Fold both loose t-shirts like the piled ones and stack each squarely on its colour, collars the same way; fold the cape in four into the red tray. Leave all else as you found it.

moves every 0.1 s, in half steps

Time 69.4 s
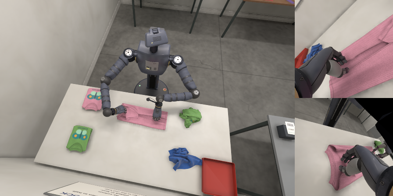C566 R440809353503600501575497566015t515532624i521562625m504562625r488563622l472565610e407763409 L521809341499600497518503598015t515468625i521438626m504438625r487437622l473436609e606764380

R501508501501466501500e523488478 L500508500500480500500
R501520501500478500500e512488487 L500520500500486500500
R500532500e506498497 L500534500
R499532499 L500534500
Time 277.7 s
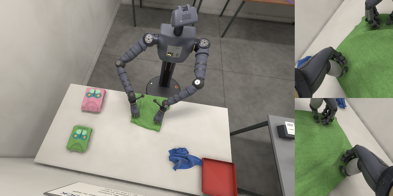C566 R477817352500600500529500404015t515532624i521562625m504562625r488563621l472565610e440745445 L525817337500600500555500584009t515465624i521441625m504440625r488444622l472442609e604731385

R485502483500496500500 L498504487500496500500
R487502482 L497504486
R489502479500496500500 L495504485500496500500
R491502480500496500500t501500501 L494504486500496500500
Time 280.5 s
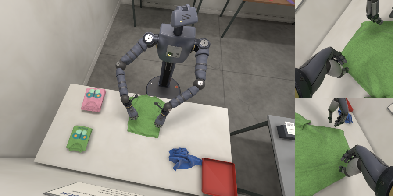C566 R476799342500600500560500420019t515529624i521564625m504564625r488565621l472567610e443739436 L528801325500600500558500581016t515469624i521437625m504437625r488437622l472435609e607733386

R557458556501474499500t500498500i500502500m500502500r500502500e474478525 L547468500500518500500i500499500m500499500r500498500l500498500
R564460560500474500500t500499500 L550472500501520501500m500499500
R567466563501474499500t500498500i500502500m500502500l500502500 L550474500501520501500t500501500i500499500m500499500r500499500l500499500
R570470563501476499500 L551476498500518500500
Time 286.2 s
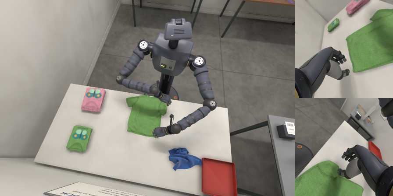C566 R542780368500600500599500484039t515520624i521574626m504574625r488574621l472577610e447743402 L527785300500600500600500501028t515475624i521431625m504431625r488431622l472429609e618728340

R501546501e500544500 L501546501e500544500
R500552500e500548503 L499554499e499548501
R499550499e500546503 L500550500e499546501
R500538500e500540500 L499538501e500540500
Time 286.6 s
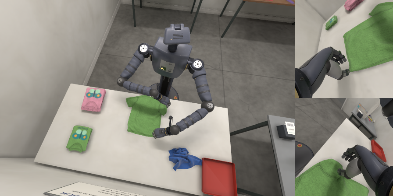C566 R542791368500600500599500484039t515520624i521574626m504574625r488574621l472577610e447753402 L528796300500600500600500501028t515475624i521431625m504431625r488431622l472429609e617738340

R500536500e499538499 L500534500e500538500
R500536500e499540499 L500536500e500540500
R500530500e500536497 L500530500e501536499
hold
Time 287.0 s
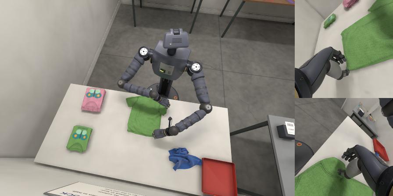C566 R542798368500600500599500484039t515520624i521574626m504574625r488574621l472576610e447761402 L527803300500600500600500501028t515475624i521431625m504431625r488431622l472429609e618746340

hold
hold
hold
hold
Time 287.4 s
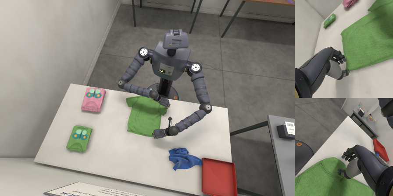C566 R543798368500600500599500484039t515520624i521574626m504574625r488574621l472576610e447761402 L528803300500600500600500501028t515475624i521431625m504431625r488431622l472429609e618747340

R511514500m500499500 L501512501
R521526501t500501500i500499500l500499500 L503522503
R526530502 L506526503
R524530501r500499500 L504524501
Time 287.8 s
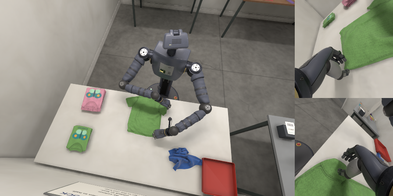C566 R546802369500600500599500484038t515520624i521573626m504573625r488574621l472576610e450764401 L528807300500600500600500501028t515475624i521431625m504431625r488431622l472429609e618748340

R520532499m500499500 L503524500
R516530501i500499500l500499500 L501524501
R510528501t500505499i500497499m500498499r500499500 L501522501
R506530500t500501500i500499500m500499500 L501520501
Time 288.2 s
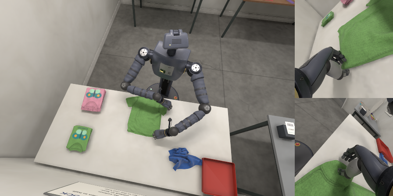C566 R550809369500600500599500484036t515521624i521572625m504572625r488573621l472575610e453767401 L529812300500600500600500501028t515475624i521431625m504431625r488431622l472429609e618751341

R503530500 L500522500
R501528501 L500522500
R500528500 L499520501
R500526500 L500518500
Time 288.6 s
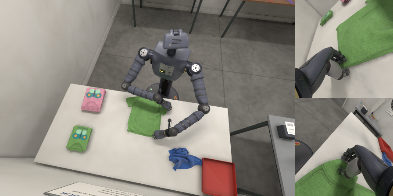C566 R550815368500600500599500484035t515522624i521572626m504572625r488573621l472575610e454770402 L529816300500600500600500501028t515475624i521431625m504431625r488431622l472429609e617753341

R499516501 L500512500
hold
R500502500
Lm500499500
Li500499501
Rt500502500i500498500m500499500r500493500l500493500 Lt500498500m500500501r500505500l500505500
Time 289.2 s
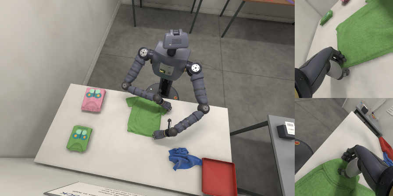C566 R550817369500600500599500484035t515522624i521572626m504572625r488573621l472575610e454771403 L528817300500600500600500501027t515475624i521432625m504432625r488431622l472429609e617754341

R497502500t500506499i500496499m500498499 L500506500t501493499i500501500m500501500
R496502499t500500501i500499500m500499500r500496500l501496500 Lt500499500m500499500r500505500l501505500
R496500499t500504500i500498500m500499500r500498500l501498500 L499506501t500495499i500503499m500501499r500503500l501503500
R496500499t501507499i500496500m500498500r500498500l500498500 L499506501t500502500i500499500m500499500
